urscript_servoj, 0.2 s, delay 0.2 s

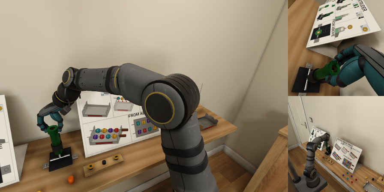R joints -18 16 8 88 25 48 -49, 478 268 162, 0 -1 -100, 48 88 -1, 28, tips 11 19 104, 18 60 105, 3 59 104. Torso joints 482. Base. Camera -19 202 516, 77 -46 -44, -48 -87 7
servoj([-0.3081, 0.2876, 0.1388, 1.5352, 0.4351, 0.8403, -0.8553])
rq_move(165)
set_thumb([0.011, 0.019, 0.104])
set_index([0.018, 0.060, 0.105])
set_middle([0.003, 0.059, 0.104])
set_torso([0.482])
set_base([0.000, 0.000, 0.0000])

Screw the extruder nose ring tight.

servoj([-0.8838, 0.2187, -0.2638, 1.6306, -0.3567, 0.7515, 0.6995])
rq_move(213)
set_thumb([0.014, 0.031, 0.101])
set_index([0.017, 0.051, 0.103])
set_middle([0.004, 0.057, 0.104])
set_torso([0.481])
set_base([0.000, 0.000, 0.0001])
